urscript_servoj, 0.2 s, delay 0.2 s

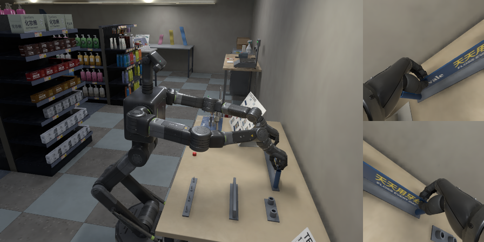R joints 88 14 -88 45 60 -52 41, 741 -132 102, 9 0 -100, 100 -1 9, 0, tips 15 39 124, 24 53 125, 7 53 125, -10 42 56, -22 42 51. L joints 82 9 -71 42 47 -57 37, 742 104 102, 9 0 -100, -100 0 -9, 0, tips 15 -39 124, 23 -53 125, 5 -53 125, -10 -42 57, -22 -41 51. Torso joints 278. Base. Camera 454 -1280 827, -17 90 -40, 98 19 1
servoj([1.5292, 0.2425, -1.5285, 0.7773, 1.0393, -0.9129, 0.7085]) # right
rq_move(255) # right
set_thumb([0.015, 0.039, 0.124]) # right
set_index([0.024, 0.053, 0.125]) # right
set_middle([0.007, 0.053, 0.125]) # right
set_ring([-0.010, 0.042, 0.056]) # right
set_little([-0.022, 0.042, 0.051]) # right
servoj([1.4328, 0.1607, -1.2470, 0.7332, 0.8133, -0.9978, 0.6439]) # left
rq_move(255) # left
set_thumb([0.015, -0.039, 0.124]) # left
set_index([0.023, -0.053, 0.125]) # left
set_middle([0.005, -0.053, 0.125]) # left
set_ring([-0.010, -0.042, 0.057]) # left
set_little([-0.022, -0.041, 0.051]) # left
set_torso([0.278])
set_base([0.000, 0.000, 0.0000])

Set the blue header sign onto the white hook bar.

servoj([1.6744, 0.2544, -1.4985, 0.8286, 1.1074, -1.0651, 0.6875]) # right
set_thumb([0.017, 0.051, 0.119]) # right
set_index([0.022, 0.047, 0.122]) # right
set_middle([0.006, 0.048, 0.122]) # right
servoj([1.5618, 0.1870, -1.1831, 0.7837, 0.8705, -1.1521, 0.5793]) # left
set_thumb([0.016, -0.052, 0.119]) # left
set_index([0.022, -0.048, 0.122]) # left
set_middle([0.006, -0.046, 0.122]) # left
set_ring([-0.011, -0.042, 0.056]) # left
set_little([-0.022, -0.042, 0.051]) # left
set_torso([0.276])
set_base([0.000, 0.000, 0.0001])
